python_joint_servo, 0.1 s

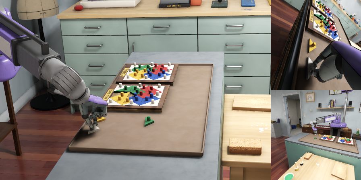R joints 53 82 146 35 -94 -110, 471 -398 30, 0 0 -100, 57 82 0, 0, tips 15 40 122, 16 63 122, 6 35 82, -8 30 72, -16 31 63. Torso joints 701. Base. Camera 631 -1771 688, -1 93 -37, 100 -2 -6
arm.servo_j([0.932, 1.425, 0.146, 0.611, -1.646, -1.922])
arm.gripper.move(0.000)
arm.move_thumb(0.015, 0.040, 0.122)
arm.move_index(0.016, 0.063, 0.122)
arm.move_middle(0.006, 0.035, 0.082)
arm.move_ring(-0.008, 0.030, 0.072)
arm.move_little(-0.016, 0.031, 0.063)
torso.move(0.701)
base.move(0.000, 0.000, 0.000)

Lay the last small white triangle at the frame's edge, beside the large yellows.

arm.servo_j([0.932, 1.441, 0.145, 0.612, -1.659, -1.911])
arm.gripper.move(0.001)
arm.move_thumb(0.016, 0.049, 0.119)
arm.move_index(0.017, 0.058, 0.121)
arm.move_middle(0.006, 0.033, 0.080)
arm.move_ring(-0.008, 0.029, 0.069)
arm.move_little(-0.016, 0.031, 0.061)
